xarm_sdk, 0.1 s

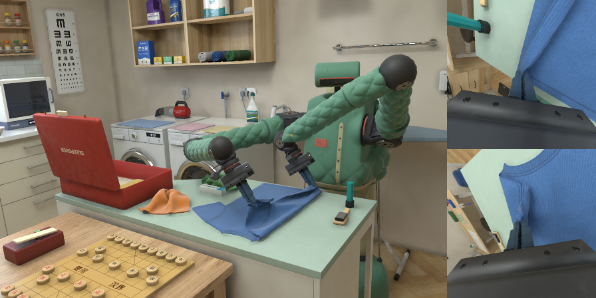R 857 -19 883, 0 56 -83, 0 -83 -56, 3. L 504 55 843, -2 57 -82, 3 -82 -57, 4. Base. Camera 1912 638 1375, -79 -57 -24, -58 82 -5
right.set_servo_cartesian([857.1, -18.8, 883.4, -145.7, 0.1, 0.2])
right.set_gripper_position(26)
left.set_servo_cartesian([504.1, 54.6, 843.0, -145.5, 0.0, 1.8])
left.set_gripper_position(29)
base.move(0.0, 0.0, 0.0)

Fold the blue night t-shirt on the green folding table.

right.set_servo_cartesian([857.5, -31.8, 862.0, -142.5, 0.0, 0.2])
right.set_gripper_position(5)
left.set_servo_cartesian([504.1, 50.4, 837.3, -142.4, -0.2, 1.0])
left.set_gripper_position(17)
base.move(0.0, -0.1, 0.0)
